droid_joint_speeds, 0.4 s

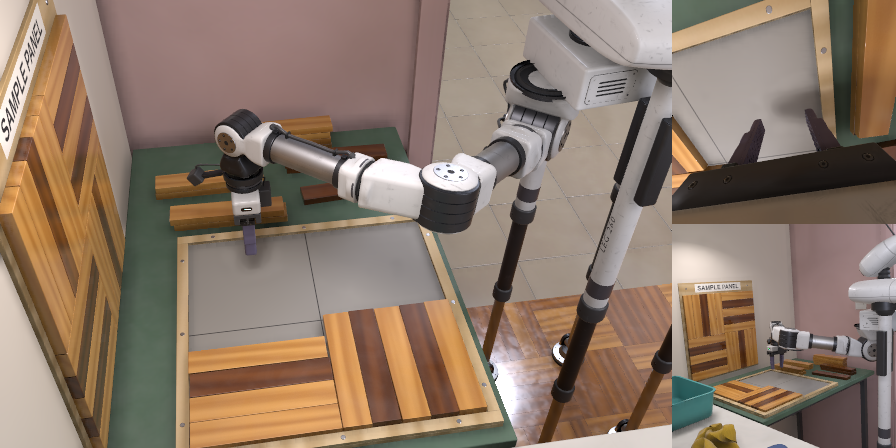R joints -44 101 90 91 -98 -92 -40, 794 -5 69, 1 5 -100, -12 -99 -6, 57. Torso joints 537. Base. Camera 904 984 977, -20 -72 -67, -96 27 0

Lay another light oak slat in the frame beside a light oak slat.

[0.42, -0.01, 0.00, -0.11, -0.07, 0.02, -0.32, 0.48, 0.002, 0.000, 0.000, 0.000]
